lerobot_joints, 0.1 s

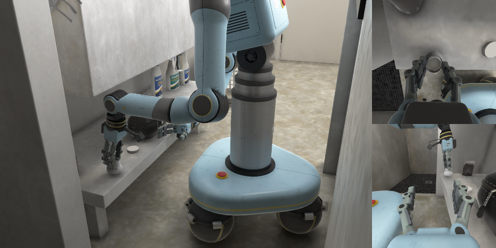R joints 24 -8 26 90 -88 30, 316 71 49, 0 100 9, 100 0 6, 83. L joints 2 19 103 19 -77 3, 406 334 57, 20 -3 -98, -2 -100 2, 37. Torso joints 151. Camera -270 1203 657, 38 -83 -40, -92 -40 -3
{"right_j1.pos": 23.7, "right_j2.pos": -7.5, "right_j3.pos": 25.9, "right_j4.pos": 89.6, "right_j5.pos": -87.9, "right_j6.pos": 30.2, "right_grip.pos": 80, "left_j1.pos": 2.2, "left_j2.pos": 19.2, "left_j3.pos": 103.4, "left_j4.pos": 19.3, "left_j5.pos": -77.2, "left_j6.pos": 3.4, "left_grip.pos": 36, "t1.pos": 150.6}

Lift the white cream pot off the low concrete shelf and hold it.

{"right_j1.pos": 23.7, "right_j2.pos": -7.5, "right_j3.pos": 25.8, "right_j4.pos": 89.6, "right_j5.pos": -87.8, "right_j6.pos": 30.2, "right_grip.pos": 80, "left_j1.pos": -3.6, "left_j2.pos": 17.9, "left_j3.pos": 108.9, "left_j4.pos": 21.8, "left_j5.pos": -71.7, "left_j6.pos": 1.9, "left_grip.pos": 25, "t1.pos": 150.6}
